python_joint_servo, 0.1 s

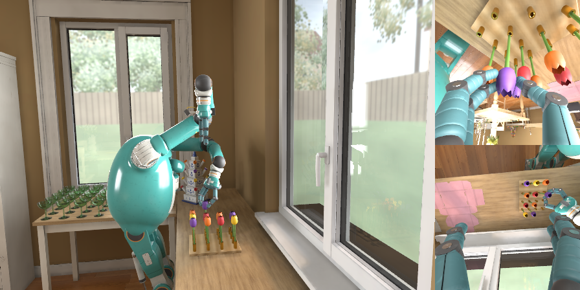R joints 127 9 78 101 55 116 -7, 288 -418 557, 0 0 -100, 0 100 0, 126, tips 0 -75 146, 12 74 147, -12 74 147. L joints 98 15 -86 85 -64 58 35, 297 -187 204, -35 -34 -87, 71 -70 -1, 23, tips 0 20 145, 12 -22 146, -12 -18 146. Torso joints 486. Base. Camera 216 -1606 656, 10 99 -10, 99 -11 -2
right.servo_j([2.223, 0.155, 1.353, 1.758, 0.952, 2.025, -0.124])
right.gripper.move(0.126)
right.move_thumb(0.000, -0.075, 0.146)
right.move_index(0.012, 0.074, 0.147)
right.move_middle(-0.012, 0.074, 0.147)
left.servo_j([1.716, 0.266, -1.506, 1.483, -1.115, 1.013, 0.609])
left.gripper.move(0.023)
left.move_thumb(0.000, 0.020, 0.145)
left.move_index(0.012, -0.022, 0.146)
left.move_middle(-0.012, -0.018, 0.146)
torso.move(0.486)
base.move(0.000, 0.000, 0.000)

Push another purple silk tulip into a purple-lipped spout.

right.servo_j([2.223, 0.154, 1.352, 1.759, 0.952, 2.026, -0.124])
left.servo_j([1.771, 0.351, -1.508, 1.555, -1.068, 1.050, 0.759])
left.gripper.move(0.009)
left.move_thumb(0.000, 0.009, 0.141)
left.move_index(0.012, -0.013, 0.144)
left.move_middle(-0.012, -0.010, 0.143)
